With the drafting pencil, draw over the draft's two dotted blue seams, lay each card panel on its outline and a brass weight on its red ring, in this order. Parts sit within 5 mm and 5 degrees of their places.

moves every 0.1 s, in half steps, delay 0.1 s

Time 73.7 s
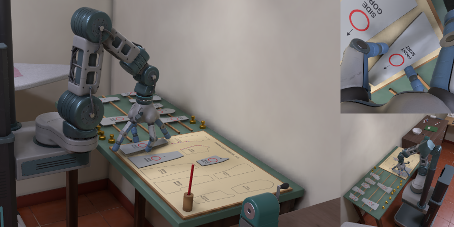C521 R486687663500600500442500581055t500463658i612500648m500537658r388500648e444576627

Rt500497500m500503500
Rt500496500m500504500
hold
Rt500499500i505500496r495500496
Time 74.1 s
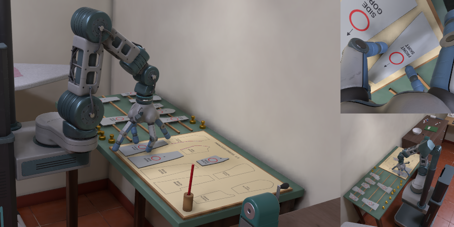C521 R486687663500600500442500581060t500460658i612500648m500539658r388500648e444576627

hold
R500498500
R501488502
R497476508i504500497r496500497
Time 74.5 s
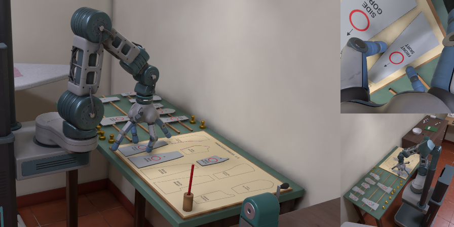C521 R486687663500600500442500581063t500459658i616500644m500541658r384500644e444576626

R487470527i505500497m500499499r495500497
R476474549t500496499i505500496m500504499r495500496
R468482571i504500496r496500496
R461490589t500497500
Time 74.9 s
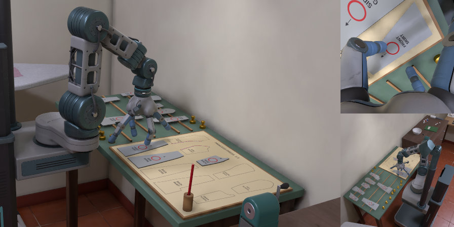C521 R484682669501600500442500581064t500458658i621500641m500541658r379500641e442575626

R457494595499502503500i502500498r498500498
R457498595e519506553
R456500593500502500500
R454500592502502499500
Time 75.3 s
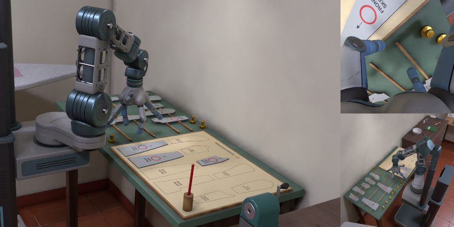C521 R474680691500600499443501582071t500455658i624500638m500545657r376500638e448576638

R457500598
R457500595501502502500
R456500593
R456502593
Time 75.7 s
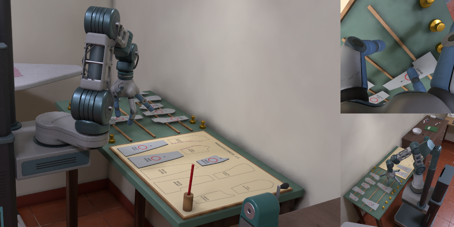C521 R465680709500600499444501583071t500455658i624500638m500545657r376500638e450578649

R456500593502502499500
R456500593
R456500596503502501500
R456500596
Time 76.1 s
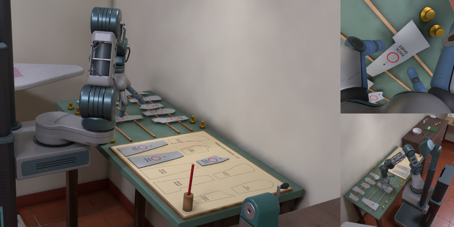C521 R456680729500600499445501584071t500455658i624500638m500545657r376500638e451581666

R456500593e490530575
R456500593500502500500
R456500593
R457500595502502499500
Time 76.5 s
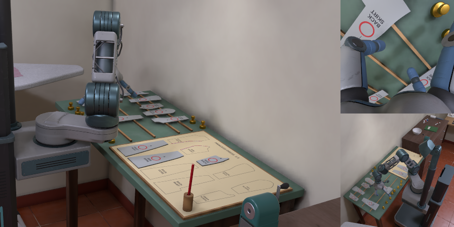C521 R446680750500600499446501584071t500455658i624500638m500545657r376500638e450587684

R458500592
R460500587503502501500
R465502575
R473500560
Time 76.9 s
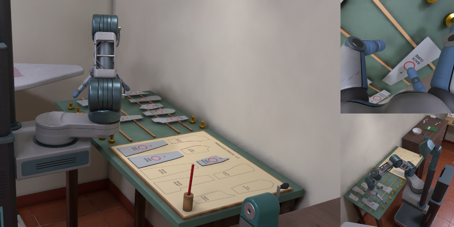C521 R437680770500600499448501585071t500455658i624500638m500545657r376500638e446593702

R481500542
R487500527
hold
R497500504
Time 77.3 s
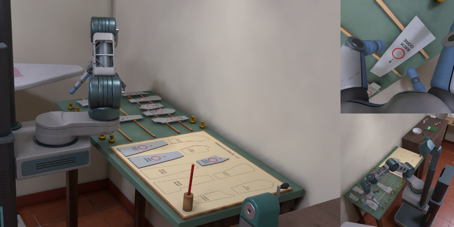C521 R432680780500600500448500585071t500455658i624500638m500545657r376500638e444597711

hold
hold
R500512500
R500526500
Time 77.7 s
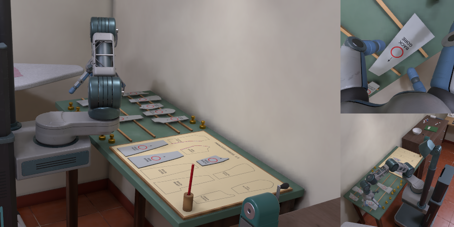C521 R432680780500600500448500585071t500455658i624500638m500545657r376500638e443597711

R500534500
R500536500
R500530500e500516504
R500520500e500516504
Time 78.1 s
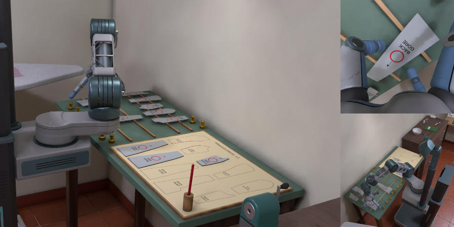C521 R432687780500600500448500585071t500455658i624500638m500545657r376500638e443599713

R500510500
hold
hold
Rt500505500m500495500
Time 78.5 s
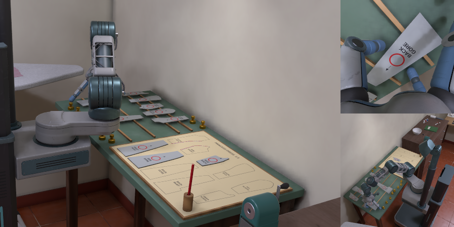C521 R432690780500600500448500585071t500455658i624500638m500545657r376500638e443601713

hold
Rt500505500
Rt500506500m500495500
Rm500496500
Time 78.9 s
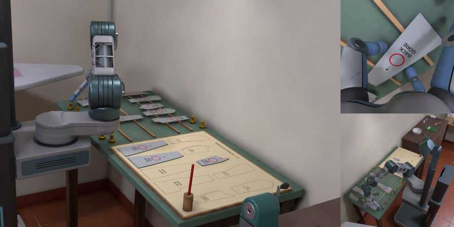C521 R432690780500600500448500585062t500460658i624500638m500541657r376500638e443601713

Rt500506500m500496500
Rt500503500m500499500
Rt500503499i499500501m500495499r502500502
R500498500i497500503r506500505
R500486500t500504498i495500504m500493498r507500506
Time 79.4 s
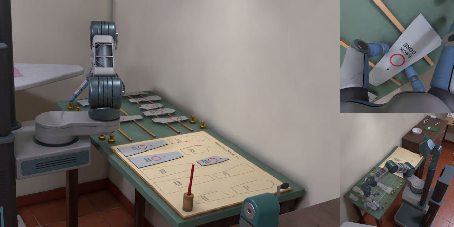C521 R432689780500600500448500585055t500464658i623500639m500538658r378500640e443601713

R502470495t500504499i495500504r506500505
R510460477i496500503r506500505
R521460455i494500505m500495499r505500504
R536468431i494500505
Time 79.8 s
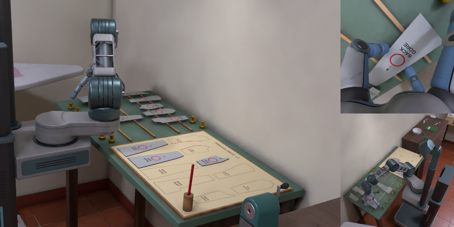C521 R433683777500600500448500585054t500465658i618500643m500538657r384500645e444598710

R545480413
R547490405t500503499i499500501
R548496402497502499500
R548498402i503500498m500494498
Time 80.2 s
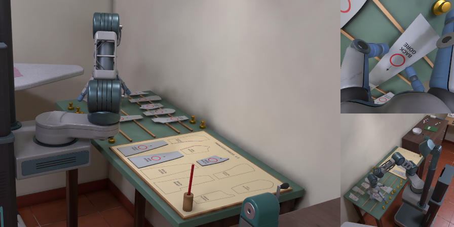C521 R443680758500600501448499585054t500465657i613500647m500538658r387500647e448590693

R548498402498502501500
R548500402500502500500e510478411
R548500402e505480411
R548498402497502499500e503482419
